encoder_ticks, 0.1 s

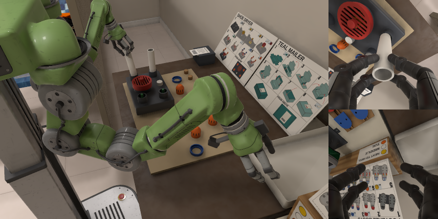R joints 39 -22 85 77 131 133 41, 447 -491 314, 44 -36 -82, 62 78 -1, 60, tips 18 -38 147, 18 38 147, -18 38 147, -18 -38 147. L joints 44 -24 90 61 81 -152 -34, 424 436 236, 32 -7 -94, -43 88 -21, 13, tips 19 15 145, 18 -15 145, -18 -13 145, -18 14 145. Torso joints 677. Base. Camera 64 -731 839, 33 69 -65, 88 -47 -6
2488,1793,3015,2926,3537,3560,2514,60,18,-38,147,18,38,147,-18,38,147,-18,-38,147,2552,1771,3071,2739,2968,321,1656,13,19,15,145,18,-15,145,-18,-13,145,-18,14,145,677,0,0,2048

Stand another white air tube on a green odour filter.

2488,1794,3015,2925,3537,3559,2514,60,18,-38,147,18,38,147,-18,38,147,-18,-38,147,2534,1765,3057,2766,2937,324,1654,0,18,3,141,20,4,136,-16,3,138,-16,-2,138,676,0,0,2048
